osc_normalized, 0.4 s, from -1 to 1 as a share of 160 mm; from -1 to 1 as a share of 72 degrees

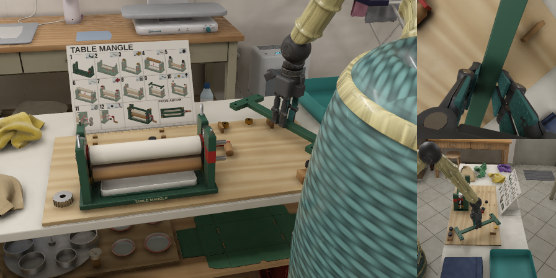R 506 -698 107, 7 -2 -100, -29 -96 0, 30. Base. Camera 64 462 706, 46 -74 -49, -84 -54 2

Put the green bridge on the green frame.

[0.213, 0.493, 0.313, -0.008, 0.012, 0.160, 0.63, 0.000, 0.000, 0.000]
